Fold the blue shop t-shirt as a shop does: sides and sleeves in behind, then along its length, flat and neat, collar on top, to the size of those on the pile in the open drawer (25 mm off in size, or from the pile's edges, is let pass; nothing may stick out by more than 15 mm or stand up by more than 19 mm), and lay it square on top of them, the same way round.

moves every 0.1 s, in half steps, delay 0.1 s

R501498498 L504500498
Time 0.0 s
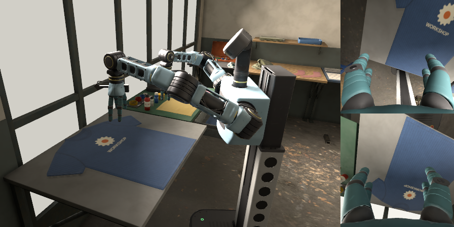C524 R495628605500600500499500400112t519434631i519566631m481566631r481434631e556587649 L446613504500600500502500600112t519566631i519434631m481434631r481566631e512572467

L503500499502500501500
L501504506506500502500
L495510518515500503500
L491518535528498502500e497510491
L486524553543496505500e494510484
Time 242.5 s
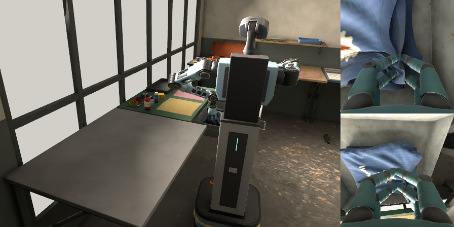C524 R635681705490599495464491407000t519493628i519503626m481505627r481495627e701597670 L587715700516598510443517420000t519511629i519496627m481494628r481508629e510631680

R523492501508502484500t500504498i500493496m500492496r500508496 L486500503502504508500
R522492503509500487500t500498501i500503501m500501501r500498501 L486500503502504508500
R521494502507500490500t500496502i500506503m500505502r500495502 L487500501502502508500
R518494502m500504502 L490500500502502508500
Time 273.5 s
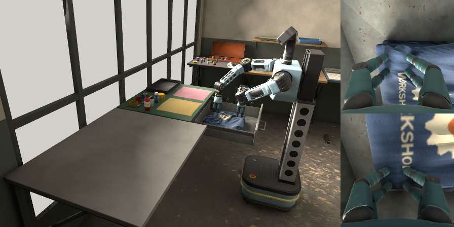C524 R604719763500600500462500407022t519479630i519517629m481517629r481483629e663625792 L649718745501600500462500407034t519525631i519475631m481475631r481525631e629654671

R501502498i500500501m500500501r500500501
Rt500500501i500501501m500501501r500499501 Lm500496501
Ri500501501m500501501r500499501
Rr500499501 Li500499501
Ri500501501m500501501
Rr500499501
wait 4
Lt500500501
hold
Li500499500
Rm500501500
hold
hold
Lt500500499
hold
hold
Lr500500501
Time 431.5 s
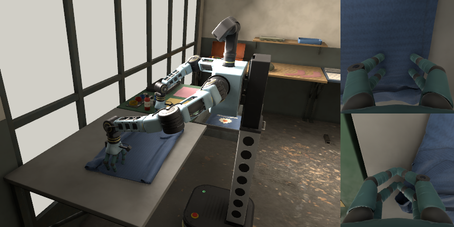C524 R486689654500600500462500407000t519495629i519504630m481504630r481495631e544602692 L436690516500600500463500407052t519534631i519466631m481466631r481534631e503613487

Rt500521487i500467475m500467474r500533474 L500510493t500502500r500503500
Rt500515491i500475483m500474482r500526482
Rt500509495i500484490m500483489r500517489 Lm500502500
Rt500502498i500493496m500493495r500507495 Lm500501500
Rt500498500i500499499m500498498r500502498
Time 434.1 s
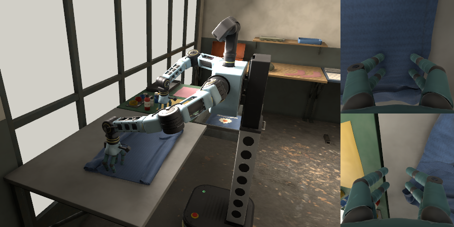C524 R496674650510596525463526411036t519474631i519526631m481526631r481473631e540591687 L435690516500600500463500407052t519534631i519466631m481466631r481534631e503613487

R544494484518500491500
R541496486517500492500
R531498490 Lt499501500
hold
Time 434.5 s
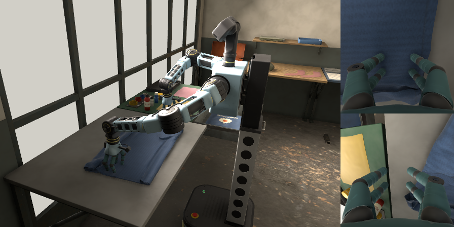C524 R503673648513593533465536414040t519472631i519528631m481528631r481472631e539590685 L435690516500600500463500407052t519534631i519466631m481466631r481534631e503613487

hold
R503500499501500498500
hold
hold
Li500500501
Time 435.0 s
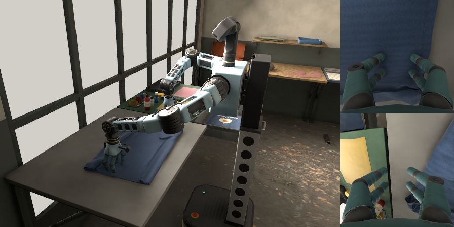C524 R504673648514593535465537414040t519472631i519528631m481528631r481472631e538590684 L435690516500600500463500407052t518534631i519466631m481466631r481534631e503613487

Lt501501501
R499500497
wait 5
L504510501t500501500i500500499 B500501500
R500500500 L505510503 B500503500
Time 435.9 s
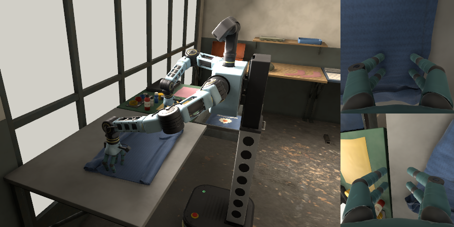C524 R504673648514593535465537414040t519472631i519528631m481528631r481472631e538590684 L435690516500600500462500407052t519534631i519466632m481466631r481534631e503613487

L506510506r500501501 B500505500
L506510509 B500506500
L508510513m500501500 B500507500
L509510516t500501500 B500508500
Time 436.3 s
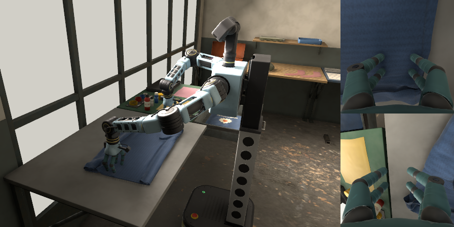C524 R503673646514593535465537414040t519472631i519528631m481528631r481472631e537590682 L435690515500600500463500407052t519534631i519466631m481465631r481533631e502613484

L509510518i500500501 B501509500
L513510521m500502500 B501510500
L513510523r500503500 B500511500
L514510526 B500513500
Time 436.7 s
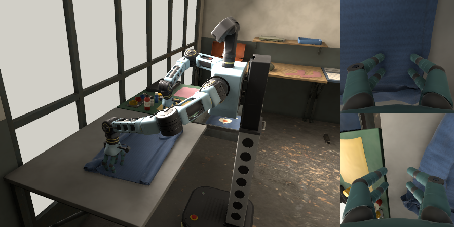C524 R501673642514593535465537414040t519472631i519528631m481528631r481472631e536590678 L435690515500600500463500407052t519534631i519466631m481465631r481533631e500613481

L514510529m500503500r500504500 B501514500
L516510530 B501514500
L515510532i500501500 B500514500
L517510536 B500515500
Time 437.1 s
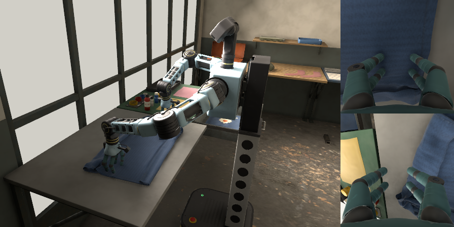C524 R499673637514593535465537414040t519472631i519528631m481528631r481472631e533590672 L435690514500600500463500407052t519534631i519465631m481465631r481534631e497614476

L519510537m500503500 B500516501
L519510537 B501517501
L519510537t500502500 B501517500
L520510538 B501517500
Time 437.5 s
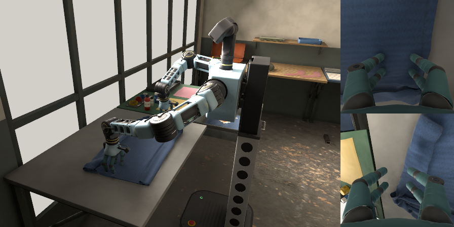C524 R497673630514593535465537414040t519472631i519528631m481528631r481472631e530590666 L435690514500600500463500407052t519534631i519466631m481466631r481534631e494615470

L519510540 B500517500
L519510540 B500517500
L519510540 B500517500
L519510540 B501517500
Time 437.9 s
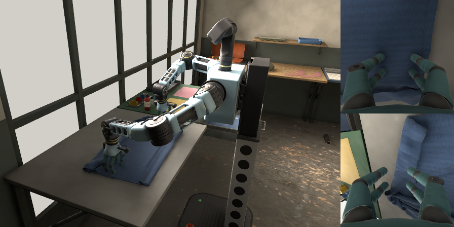C524 R494673623514593535465537414040t519472631i519528631m481528631r481472631e528590659 L435690514500600500463500407052t519534631i519466631m481466631r481534631e491616465

L520510538 B501517500
L519510537 B500516500
L517510536 B500515500
L518510534 B501515500
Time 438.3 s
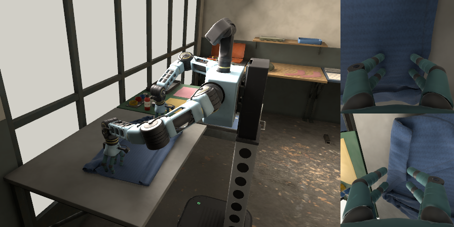C524 R491673617514593535465537414040t519472631i519528631m481528631r481472631e525590652 L435690514500600500463500407052t519534631i519466631m481466631r481534631e487617460

L516510533r500502501 B501514500
L515510532 B500513500
L514510529t500501500 B500512500
L514510526 B500511500
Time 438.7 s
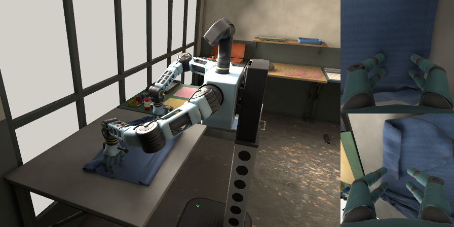C524 R489673611514593535465537414040t519472631i519528631m481528631r481472631e523590647 L435690514500600500463500407052t519534631i519466631m481466631r481534631e483618457

L513510523e491502513 B500510500
L512510522 B500509500
L511510519 B501508500
L510510517t500500501 B501507501
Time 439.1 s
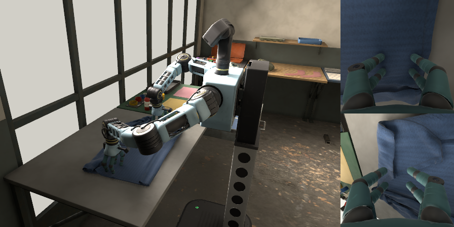C524 R488673607514593535465537414040t519472631i519528631m481528631r481472631e522590643 L435690514500600500463500407052t519535631i519467631m481467631r481535631e481618455

L510510514i500499500 B500506500
L508510510m500501501r500501501 B500504500
Lt500499500r500501500 B500503500
L505510503
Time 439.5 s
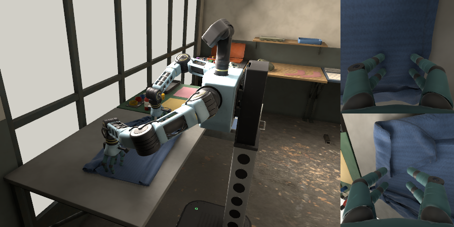C524 R487673605514593535465537414040t519472631i519528631m481528631r481472631e521590642 L435690514500600500463500407052t519535632i519467631m481467631r481535632e479618454

hold
L504510501i500498500r500499500
Lm500499500
Lm500499500
hold
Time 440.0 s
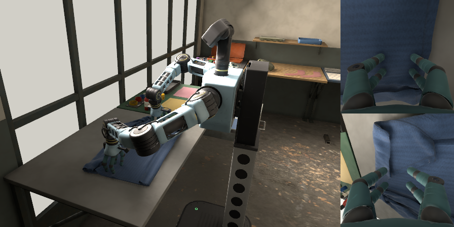C524 R486673605514593535465537414040t519472631i519528631m481528631r481472631e521590641 L435690514500600500463500407052t519534631i519467631m481467631r481535631e479618454

hold
R509510494501498498500t500497500i500503500m500503500r500497500e505556513 L500500500500500500500i500498500
R517518497504500498500t500494500i500506500m500505500r500495500e518610524
R525526502508500498500i500505500m500505500r500495500e526636525 Lm500498500
R529528510511502498500t500495500i500505500m500505500r500495500e531624518 L502500501r500499500
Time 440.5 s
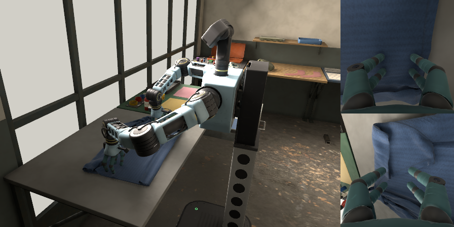C524 R488675604515592536466539414049t519467631i519532631m481532631r481468631e522602644 L435690514500600500463500407052t519534631i519466631m481466631r481534631e479618454

R535530512511502498500t500496500i500504500m500505500r500496500e530604509 Lt500499499r500499500
R537532513511502498500t500495500i500506500m500506500r500494500e529588503
R537532513509500497500e528570502 Li500498501
R536528515509500497500t500495500i500505500m500505500r500495500e525554502 Lt500501500i500499501
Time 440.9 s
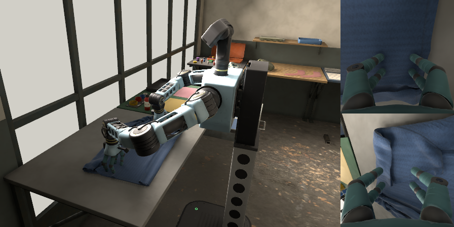C524 R493680606517590541466544417059t519462631i519538631m481538631r481463631e527617645 L435690514500600500463500407052t519533630i519465631m481466631r481534631e479618454

R534524518509500497500t500497500e521536505
R530518520e520524509
R525512524506500499500e519508515
R521508529r500499500e519502518
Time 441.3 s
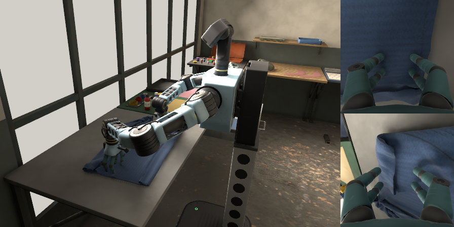C524 R498683609518588544467548419065t519459631i519540631m481541631r481460631e531622647 L435690514500600500463500407052t519534631i519465631m481466631r481534631e479618454

R520504538504500498500
R521502543
R522502549
R524502550 Li500500499
